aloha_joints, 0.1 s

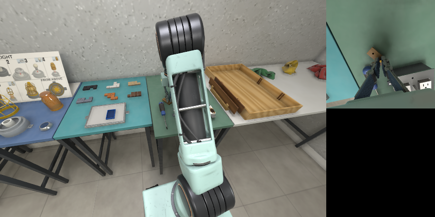R joints -5 34 -19 89 12 59 -12, 563 -78 34, 0 0 -100, -9 -100 0, 8. Torso joints 261. Base. Camera -2 114 549, 68 -18 -71, -26 -97 0
[-0.088, 0.593, -0.328, 1.556, 0.206, 1.029, -0.203, 0.06, 0.261, 0.000, 0.000, 0.000]

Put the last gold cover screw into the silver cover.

[-0.089, 0.584, -0.329, 1.551, 0.203, 1.042, -0.201, 0.00, 0.261, 0.000, 0.000, 0.000]
